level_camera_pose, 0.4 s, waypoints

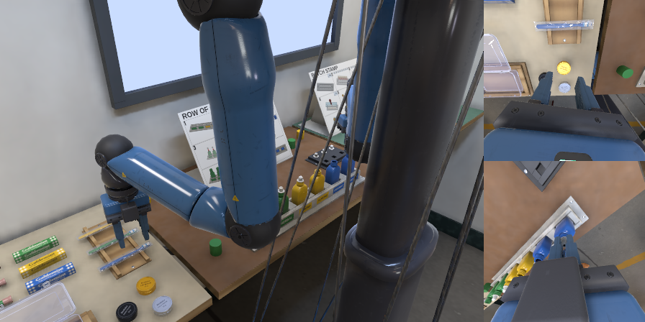R 358 578 1092, 0 100 0, 99 0 13, 11. L -267 561 644, 0 100 0, 88 0 47, 45. Base. Camera 710, -1 49 87, 100 2 0
R589644523500600500599500513011 L433640411500600500588500547045 B500500500

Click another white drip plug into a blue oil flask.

R589643523500600500599500513000
